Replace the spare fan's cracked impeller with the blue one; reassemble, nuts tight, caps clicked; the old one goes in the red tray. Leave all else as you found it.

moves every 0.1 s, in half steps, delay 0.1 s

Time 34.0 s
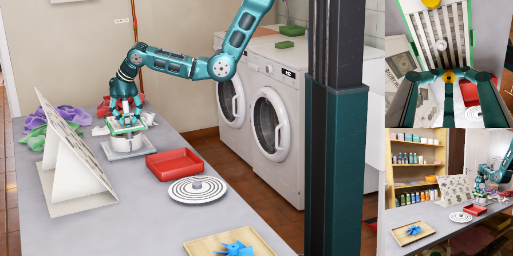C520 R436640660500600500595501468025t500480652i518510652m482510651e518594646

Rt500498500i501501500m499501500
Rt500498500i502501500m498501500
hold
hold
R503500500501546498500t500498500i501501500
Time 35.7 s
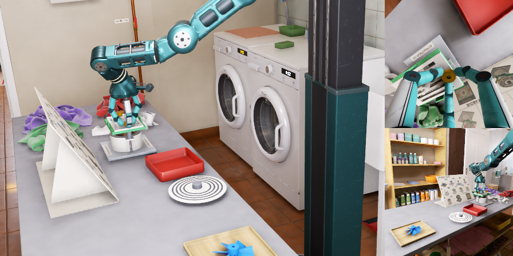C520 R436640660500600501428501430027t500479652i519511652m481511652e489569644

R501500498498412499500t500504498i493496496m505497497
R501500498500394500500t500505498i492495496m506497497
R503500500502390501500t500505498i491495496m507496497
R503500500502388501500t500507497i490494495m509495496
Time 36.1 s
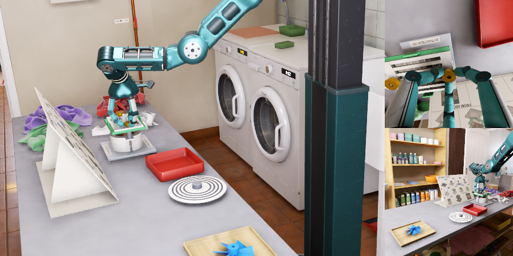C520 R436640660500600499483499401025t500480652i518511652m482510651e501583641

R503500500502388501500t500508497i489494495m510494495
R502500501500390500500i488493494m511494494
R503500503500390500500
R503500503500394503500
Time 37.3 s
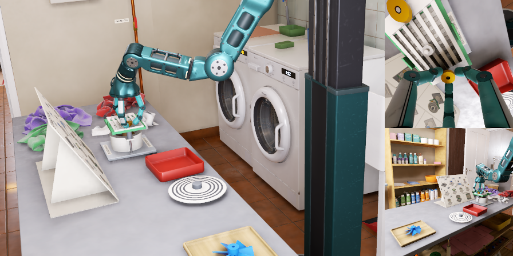C520 R437640660500600500559500419029t500477652i520511652m480512652e511590642

R497498500500612500500m500500499
R497500500501610498500
R498500499501610498500t500501501i499499501m501500501
R498498499500610500500t500500501i499499500m500500501
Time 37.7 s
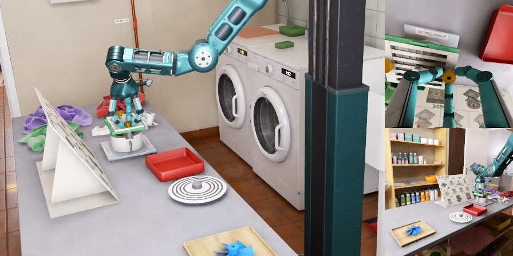C520 R437640660500600500479500402030t500477652i520512652m480512651e497579642

R499498502500602500500t500504499i494497498m505497499
R500498503501564498500t500509496i488493494m511494495
R502498501501516498500t500511495i487492493m513493494
R500498500500456500500
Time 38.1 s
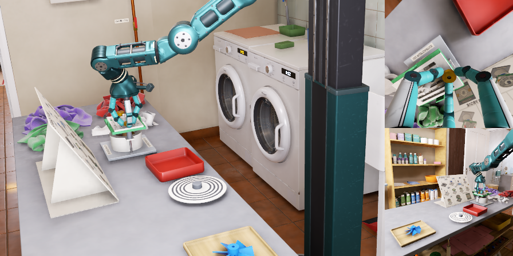C520 R437640660500600501428501430025t500480651i518511652m482510651e489569644

R498498499499412502500t500506498i489494495m509495496
R500498500499394502500t500504498i492495496m507496497
R500500500500388500500t500506498i490495496m508496497
R500500500500388500500t500507497i489494495m510495495
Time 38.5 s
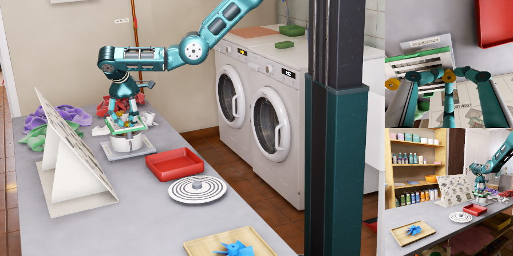C520 R437640660500600499484499401024t500480651i518510651m482510651e501583641

R500500500502390501500t500508497i488493494m511494495
R501500498502390501500
R503500500500392500500
R502500501500396500500
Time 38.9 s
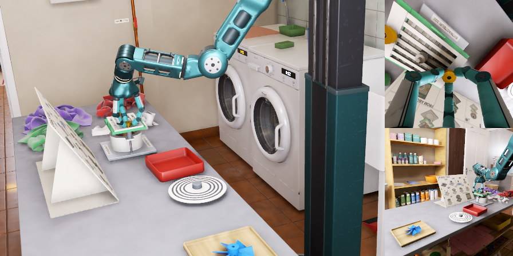C520 R436640660500600500562500422024t500480651i518510651m483510651e514592643

R502500501500406500500t500506498i491495496m508495496
R502500501499438502500t500502499i497498499m503498499
R502500501499470502500t500499500i501500500m499500500
R502500501500490500500t500498500i501501500
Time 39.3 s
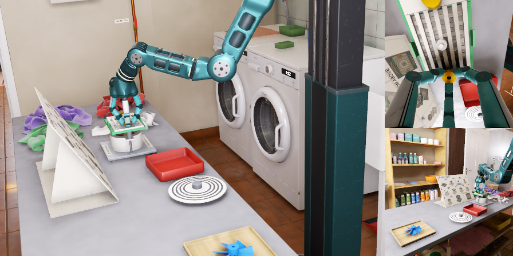C520 R436640660499600500595501468025t500480652i518510652m482510651e518594646

Rt500498500i502501500m499501500
Rt500498500
hold
R500500500500508500500
R501500498498546499500
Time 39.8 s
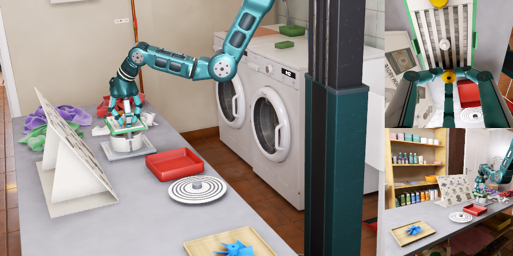C520 R436640660500600500595501470030t500477652i520512652m480511652e518594646

R501500498498586499500
R498500499500606500500
R498500499503610500500
R497500500503612500500m500500499
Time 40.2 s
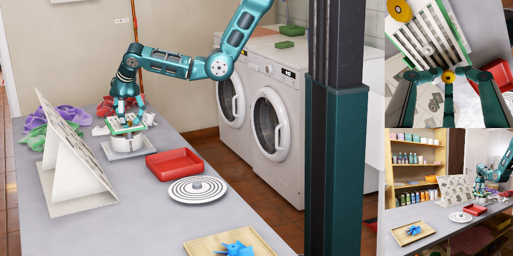C520 R437640660500600499559500419030t500477652i520512652m480512652e511590642

R497500500500612500500
R498498499500610500500t500499500i501501500m499500500
R498498499501608498500t500501500i499499500m500500501
R500498500501610498500t500503501i498499501m502499502
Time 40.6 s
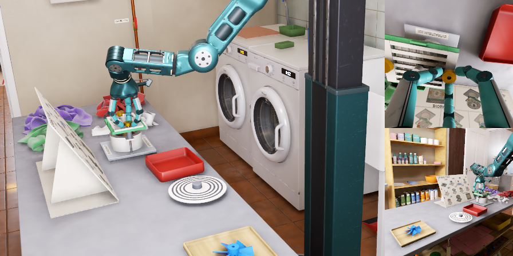C520 R437640660499600500479500402031t500476652i521512652m480512651e497579641

R499498502500602500500m502499501
R500498503500564500500t500502500i496498499m503498499
R502498501498514499500t500506497i491495496m508495496
R501500498498456499500
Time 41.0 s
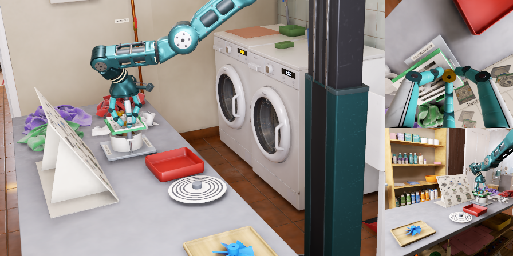C520 R437640660500600501428501430027t500479652i519511653m481511652e489569644

R500500497500412500500t500503499i494497497m505497498
R501498498500394500500t500503499i493496497m505497498
R501498498500390500500t500505498i491495496m507496497
R501500498500388500500t500507497i490494495m509495496
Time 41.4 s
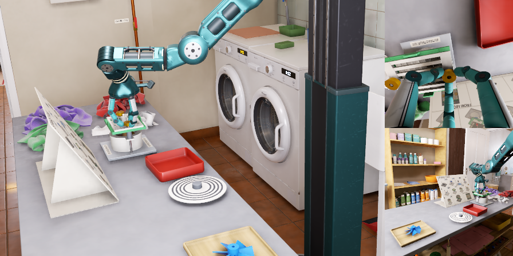C520 R436640660501600500484500401025t500480652i518510652m482510652e501583641

R503500500500388503500
R503498500500388503500
R503498500500390500500t500506498i491495496
R502500501500394500500
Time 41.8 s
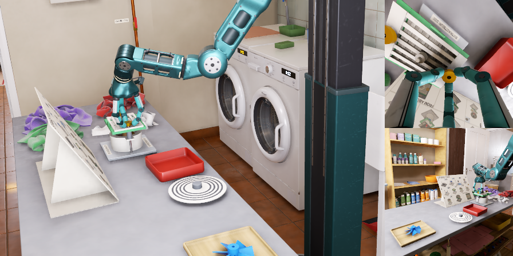C520 R436640660501600500562500421024t500480652i518510652m482510652e513592643

R502500501500406503500t500505498i493496497m506496497
R502498501499438504500t500501499i498499499m502499499
R502498501499476502500t500499500i501500500m499500500
R502500501500534500500t500499500m499501500
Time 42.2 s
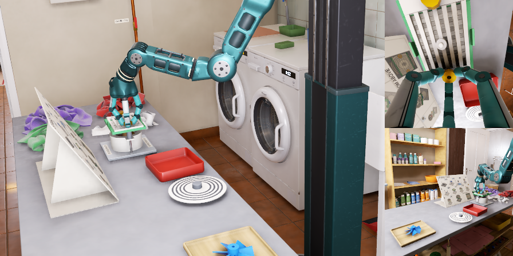C520 R436640660500600500594500467026t500479652i518511652m482511652e518594645

R502500501500584500500t500498500i502501500m499501500
R501500498499606502500t500498500i502501500m498501500
R498500499500610500500i502501500
R497500500500610500500i502501500
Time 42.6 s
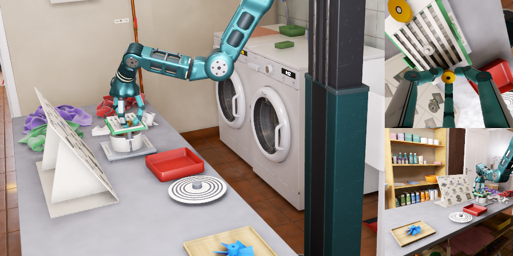C520 R437640660500600500558500419030t500477652i520511652m480512652e511590642

R497498500500610500500t500499500
R498498499501610498500t500499500
R498498499501610498500t500502500i498499500m502499500
R498500499500610500500t500502499i498499499m502499499
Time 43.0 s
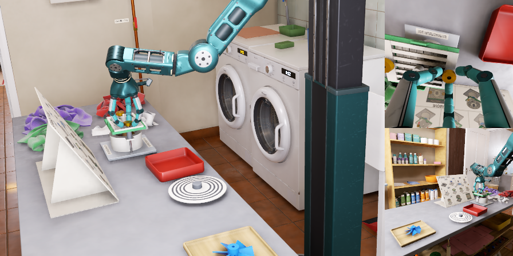C520 R437640660500600500479500402033t500476652i521512652m479512652e497579642

R500500500500602500500t500505498i493496497m507496497
R502498501501564498500t500500501i500500501m500500501
R500498503498516499500t500503500i496498499m504498499
R499498502497458500500t500506498i491495496m508495496
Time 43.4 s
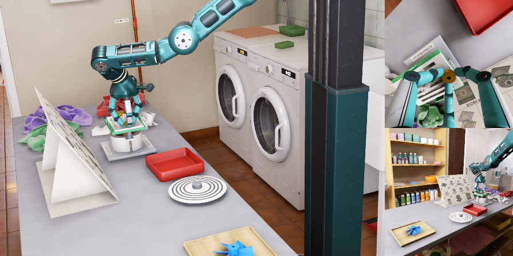C520 R437640660500600501428501430028t500478652i519511652m481511652e489569644

R500500500500412500500
R501500498502392501500m507496497
R501500498500388500500t500507497i490494495m508495496
R501500498500390500500i489494495m510494496
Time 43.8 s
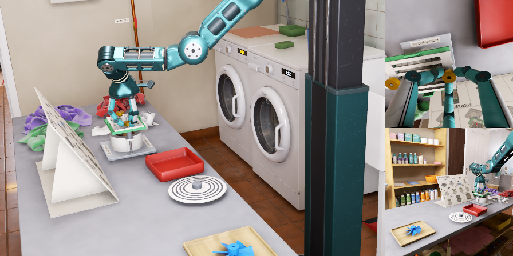C520 R436640660500600500484500401025t500480651i518510651m483510651e501583641

R502500501500390500500t500508496m510494495
R502500501500390500500
R503500500500390503500
R503500500500396503500
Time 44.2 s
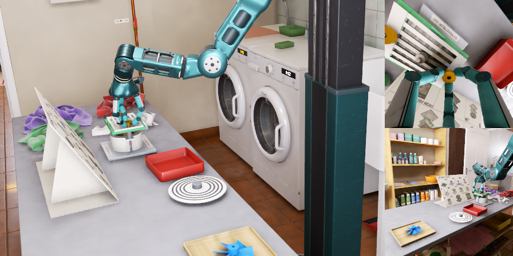C520 R436640660501600500562500422024t500480651i518510651m483510651e514592643

R500502500500408500500t500506498i492495496m508495496
R500502500500438500500t500502499i497498499m503498499
R502500501499470502500t500499500i501500500m499500500
Rt500499500i501501500m499501500
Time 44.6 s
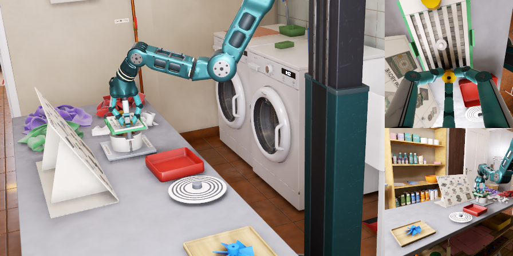C520 R436640660500600501595501468025t500479651i518511652m482510651e518594646

R500500500t500499500i501501500m499501500
R500500500498500499500
hold
hold
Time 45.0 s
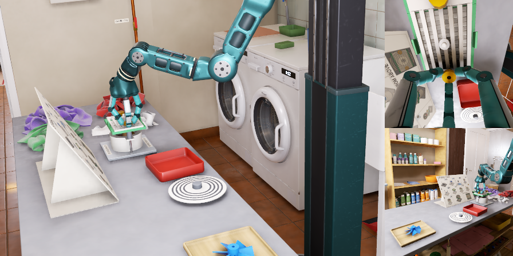C520 R437640660500600500596500470028t500478651i520511652m481511652e518594646

R500500500500536500500
R501500498500572500500
R500500497500586500500
R498500499500586500500t500500501i499499501m501500501
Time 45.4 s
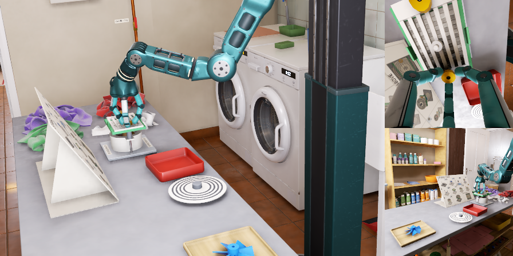C520 R437640660500600500580500440029t500478651i520511652m480511652e515593644

R498500499500586500500i499499500m501500500
R500500500501582498500t500504499i493496498m506496498
R499498502501550498500t500510496i488493494m512493494
R497498500500512500500t500511496i487492494m514492494
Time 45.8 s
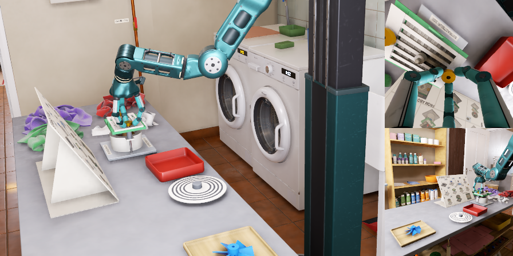C520 R437640660500600500531500405026t500479652i518510652m481511652e508588642

R500498500500472500500t500509496
R500498500500440500500i488493494m512493494
R500500500500428500500
R500500500500426500500
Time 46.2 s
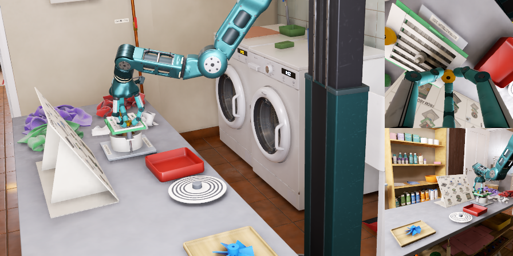C520 R437640660501600500555500417024t500480652i517510651m483510652e512591643

R500500500499426502500
R500500500499428502500
R499498502500442503500
R499494502500462503500
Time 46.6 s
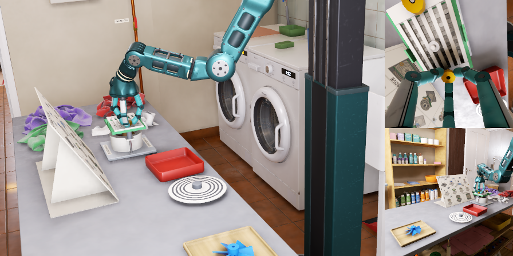C520 R437640660500600500590500457024t500480652i517510651m483510651e517594645

R500492500500480500500
R500494500500490500500
hold
hold
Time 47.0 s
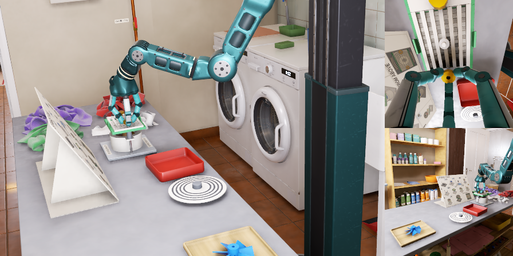C520 R437638660499600500596501471024t500480652i517510651m483510651e518594646

R500486500
R502472504500502500500
R508464515498508499500
R516464530498516499500
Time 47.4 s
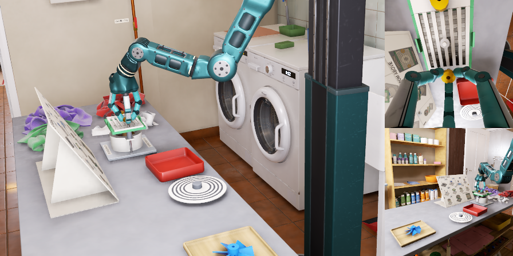C520 R437635660499600500595501470024t500479652i517510651m483510651e517594646

R526482549500524500500
R534506567501532498500
R541520578501536498500
R544526584500534500500
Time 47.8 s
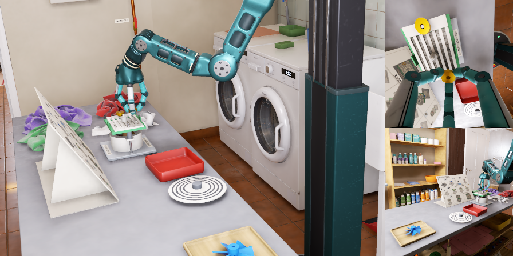C520 R443632672500600500587500451024t500479652i517510651m483510651e521595650

R541540581500530500500
R539556574501524498500
R534570564501520498500
R531578559502516501500
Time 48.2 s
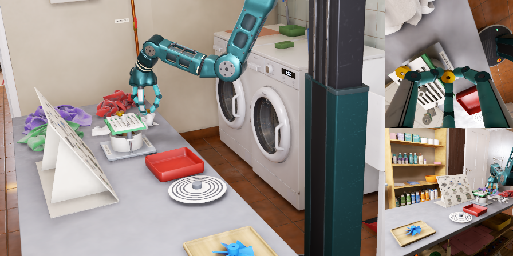C520 R451641688500600500576500435024t500479652i517510651m483510651e525596653

R529582555502514501500
R527580551502512501500
R520570541502508501500
R513556527500504500500
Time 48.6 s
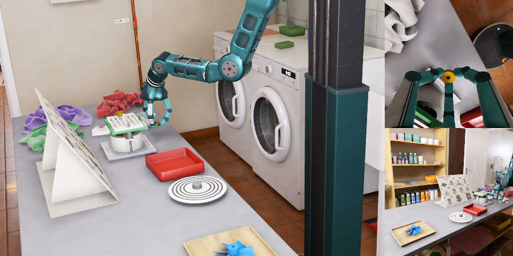C520 R458660701500600500568500426024t500479652i517510651m483510651e528597657

R505538512
R503522503
R501508498
R501502498502502501500
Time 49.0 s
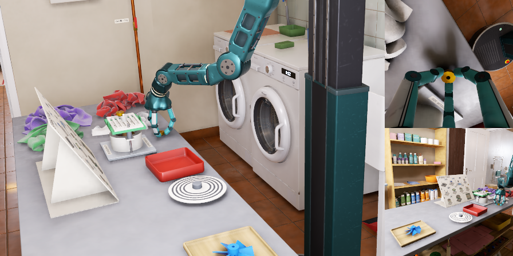C520 R459668704500600499567500426024t500480652i517510651m483510651e527596658

hold
hold
R500500500t500507498i492495496m509494496
R500498500t500502499i497498499m503498499
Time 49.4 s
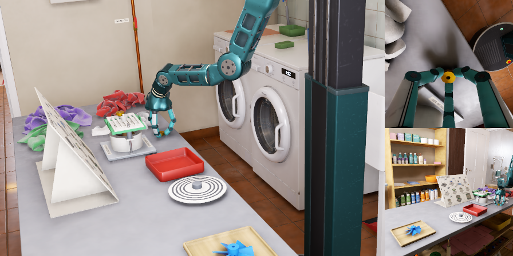C520 R459668703499600500566500425024t500479652i517510651m483510651e527597658

Rt500499500i501500500m499500500
R500496500t500499500i501501500m499501500
R498484499t500498500i502501500m499501500
R494466498500502500500t500501500i499500500m501500500
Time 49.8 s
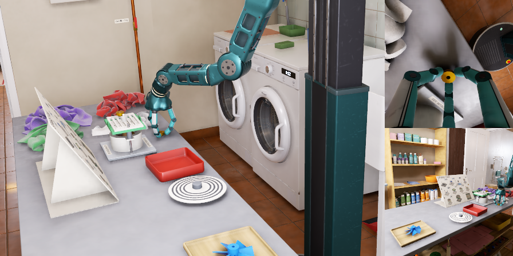C520 R459666703499600500566500425028t500477652i519511652m481511652e528597658

R484440494500506500500t500498500i502501500m498501500
R470418489501512498500t500496500i505503500m496502500
R459406486501518498500t500495500m495503500
R452406482498522499500t500496500
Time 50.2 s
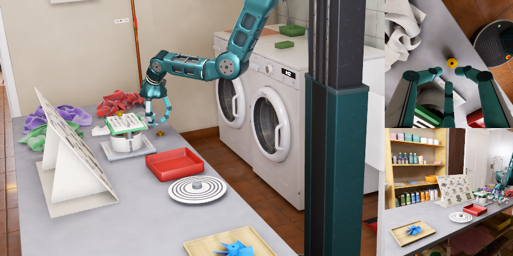C520 R454650701499600501560501420035t500474652i522513652m478513652e523595657

R440412477498526499500
R430420473498532499500
R422430471500536500500
R419440468500536500500
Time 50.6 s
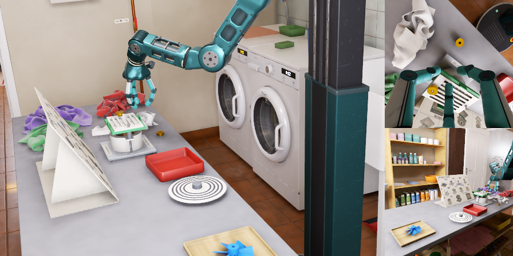C520 R439632696499600500539500408039t500472652i524514652m476514652e508586658

R429460472500532500500
R445482478500524500500
R467508487500516500500
R484528494
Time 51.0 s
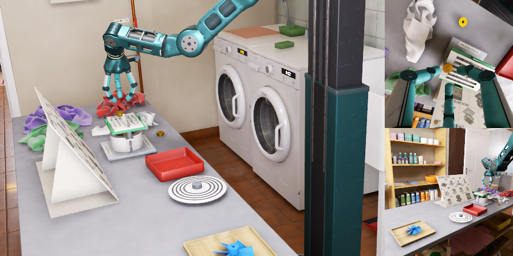C520 R426628691500600500521500402039t500472652i524514652m476514652e494574657

R497528500500502500500
R500516500
R500508500
R500506500
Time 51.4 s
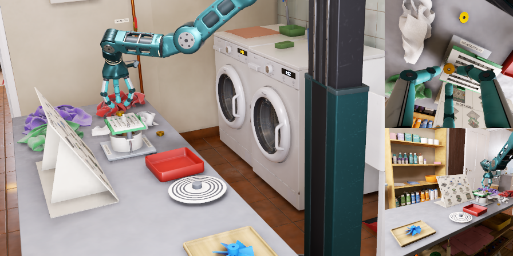C520 R426632691500600500520500402039t500472652i524514652m476514652e493573657

hold
hold
hold
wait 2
Re500512500
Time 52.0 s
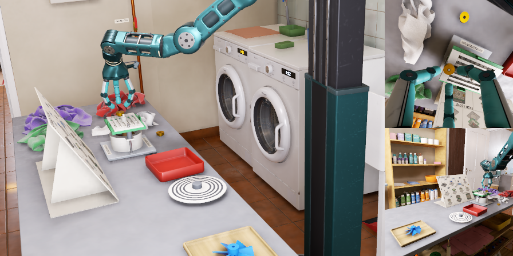C520 R426632691500600500520500402039t500472652i524514652m476514652e493573657

R500498500e500522500
Re500526500
Re497526500
Re497530500
